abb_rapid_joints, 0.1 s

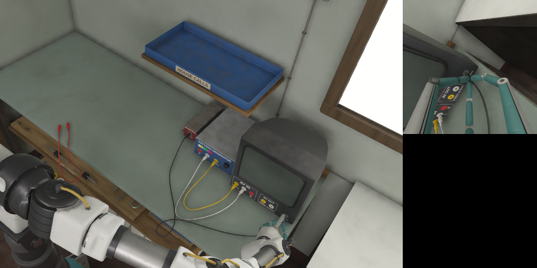R joints 68 80 -104 73 -139 -9 52, 612 -613 44, 85 0 -53, -53 0 -85, 5, tips 0 -9 198, 9 4 198, -8 3 198. Torso joints 394. Base. Camera -183 -690 1283, 58 34 -74, 57 -81 8
MoveAbsJ [67.7,79.9,-104.3,73.3,-139.1,-8.6,51.5], vmax, fine, tool0;
g_MoveTo 5.2;
Set_thumb [0.0,-8.6,197.7];
Set_index [9.0,4.0,198.3];
Set_middle [-8.0,2.9,197.9];
Set_torso [393.9];
Set_base [0.0,0.0,0.0];

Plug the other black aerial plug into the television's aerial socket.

MoveAbsJ [67.9,79.3,-104.4,72.9,-139.3,-8.5,51.8], vmax, fine, tool0;
g_MoveTo 0.0;
Set_thumb [0.0,-8.4,197.7];
Set_index [5.1,3.0,197.3];
Set_middle [-4.2,2.2,196.8];
Set_base [0.1,0.1,0.0];
